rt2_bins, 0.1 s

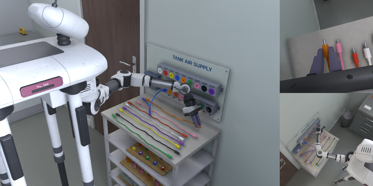R 797 -250 69, 0 -51 -86, -100 2 -1, 12. Base. Camera -256 -932 924, 59 66 -47, 75 -66 0

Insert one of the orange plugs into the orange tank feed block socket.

0 127 128 137 128 128 141 254 128 128 128
